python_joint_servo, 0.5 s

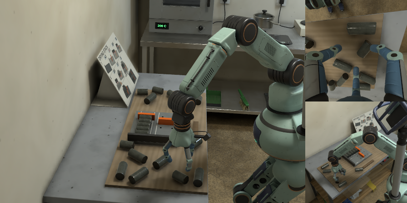R joints -44 43 84 -9 54 -6, 384 378 90, -6 -10 -99, 57 81 -11, 79, tips 0 -48 146, 41 24 147, -41 24 146. Torso joints 278. Base. Camera 374 1714 993, 9 -89 -44, -99 -10 2
arm.servo_j([-0.765, 0.742, 1.475, -0.150, 0.943, -0.099])
arm.gripper.move(0.079)
arm.move_thumb(0.000, -0.048, 0.146)
arm.move_index(0.041, 0.024, 0.147)
arm.move_middle(-0.041, 0.024, 0.146)
torso.move(0.278)
base.move(0.000, 0.000, 0.000)

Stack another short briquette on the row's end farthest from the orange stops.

arm.servo_j([-0.779, 0.758, 1.474, -0.149, 0.918, -0.068])
arm.move_middle(-0.041, 0.024, 0.147)
